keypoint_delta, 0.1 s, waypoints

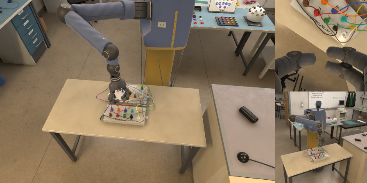R -115 977 739, 11 97 -19, 88 0 48, 17, tips 0 -21 159, 15 19 160, -15 19 160. Base. Camera 1249, 0 77 64, 100 0 0

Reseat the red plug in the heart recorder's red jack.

R554508498476499488523499514t500484501i500517502m500517502 B500500501
